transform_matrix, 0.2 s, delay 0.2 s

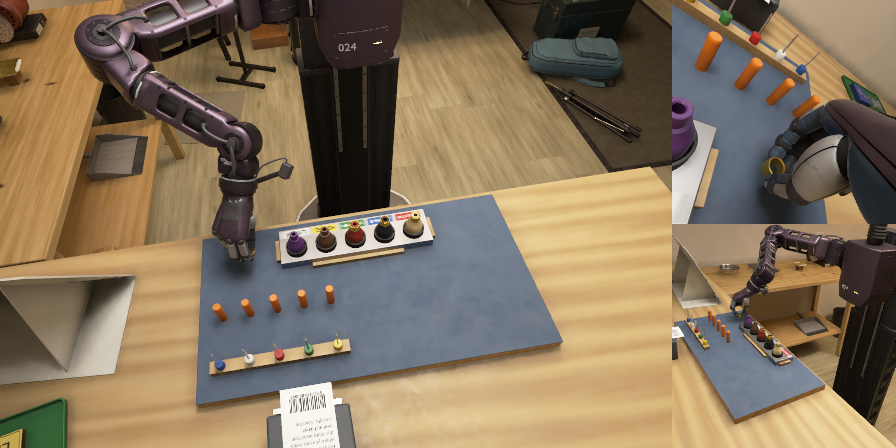R 462 -279 61, 2 -1 -100, 93 -38 2, 10, tips 13 28 105, 21 52 105, 5 50 105, -8 34 51, -17 33 46. Base. Camera 914 -144 719, -59 4 -81, 15 99 -6
matrix: 0.378 0.926 0.023 0.462 0.926 -0.378 -0.008 -0.279 0.001 0.024 -1.000 0.061; gripper: 0.010; thumb: 0.013 0.028 0.105; index: 0.021 0.052 0.105; middle: 0.005 0.050 0.105; ring: -0.008 0.034 0.051; little: -0.017 0.033 0.046
base: 0.000 0.000 0.000

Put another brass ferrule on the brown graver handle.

matrix: 0.355 0.935 0.024 0.462 0.935 -0.355 -0.005 -0.218 0.004 0.025 -1.000 0.117; gripper: 0.000; thumb: 0.014 0.040 0.101; index: 0.019 0.045 0.103; middle: 0.005 0.045 0.103; ring: -0.008 0.034 0.048; little: -0.018 0.034 0.044
